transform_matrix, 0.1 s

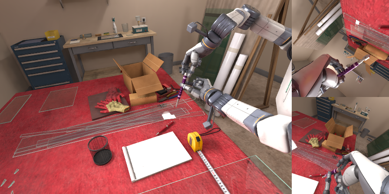R 459 116 297, 17 29 -94, 69 -72 -10, 22, tips 15 28 124, 24 65 125, 6 65 125, -10 40 66, -22 39 60. L 463 133 245, 98 -17 13, 12 94 33, 10, tips 15 -34 124, 24 -59 125, 7 -59 125, -11 -42 56, -22 -42 51. Camera 266 737 579, 48 -70 -53, -85 -51 -9
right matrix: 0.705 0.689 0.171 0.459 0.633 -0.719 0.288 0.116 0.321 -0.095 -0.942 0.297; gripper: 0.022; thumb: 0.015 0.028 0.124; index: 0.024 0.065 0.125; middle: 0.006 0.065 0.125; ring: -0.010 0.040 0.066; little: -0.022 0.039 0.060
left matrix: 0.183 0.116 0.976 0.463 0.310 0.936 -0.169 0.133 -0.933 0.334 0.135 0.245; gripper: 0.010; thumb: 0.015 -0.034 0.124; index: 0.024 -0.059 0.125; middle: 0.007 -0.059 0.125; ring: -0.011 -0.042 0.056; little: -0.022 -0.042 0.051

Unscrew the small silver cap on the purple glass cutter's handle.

right matrix: 0.705 0.689 0.170 0.460 0.633 -0.719 0.288 0.116 0.321 -0.095 -0.942 0.297; gripper: 0.015; thumb: 0.015 0.033 0.124; index: 0.024 0.060 0.125; middle: 0.007 0.060 0.125; little: -0.021 0.039 0.059
left matrix: 0.183 0.117 0.976 0.463 0.309 0.936 -0.170 0.133 -0.933 0.332 0.135 0.245; gripper: 0.000; thumb: 0.015 -0.050 0.119; index: 0.022 -0.051 0.123; middle: 0.006 -0.052 0.122; ring: -0.010 -0.042 0.056
